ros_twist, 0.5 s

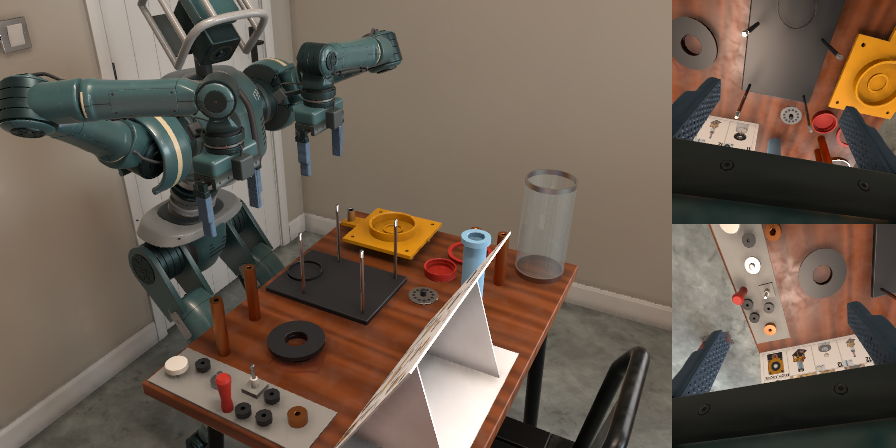R 365 -321 332, 0 0 -100, 0 100 0, 110. L 352 -22 320, 0 0 -100, 0 100 0, 110. Base. Camera 1030 -1024 818, -48 74 -47, 85 53 -4

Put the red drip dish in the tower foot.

right_twist: {linear: {x: 0.000, y: 0.000, z: 0.000}, angular: {x: 0.00, y: 0.00, z: 0.00}}
right_gripper: {position: 0.110}
left_twist: {linear: {x: 0.090, y: 0.077, z: -0.118}, angular: {x: 0.00, y: 0.00, z: 0.34}}
left_gripper: {position: 0.090}
cmd_vel: {linear: {x: 0.001, y: -0.001}, angular: {z: 0.000}}
